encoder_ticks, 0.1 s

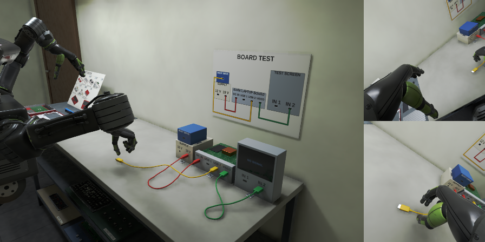R joints 120 49 -118 134 -119 67 -84, 419 -143 65, 1 11 -99, 100 -3 1, 30, tips 15 24 125, 24 69 126, 6 69 125, -10 40 66, -21 39 59. L joints 142 41 -80 111 108 -104 73, 332 133 359, 0 0 -100, -100 0 0, 96, tips 15 12 123, 21 -106 124, 4 -106 125, -13 -107 122, -28 -104 102. Torso joints 327. Base. Camera -61 -1048 521, 63 71 -31, 75 -67 0
3408,2610,707,3575,695,2805,1097,30,15,24,125,24,69,126,6,69,125,-10,40,66,-21,39,59,3659,2516,1138,3316,3275,866,2883,96,15,12,123,21,-106,124,4,-106,125,-13,-107,122,-28,-104,102,327,0,0,2048

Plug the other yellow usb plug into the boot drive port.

3394,2578,722,3583,695,2765,1064,30,15,24,125,23,69,126,6,69,125,-10,40,66,-21,39,59,3659,2517,1138,3317,3275,866,2884,96,15,12,123,21,-106,124,4,-106,125,-13,-107,122,-28,-104,102,328,0,0,2048
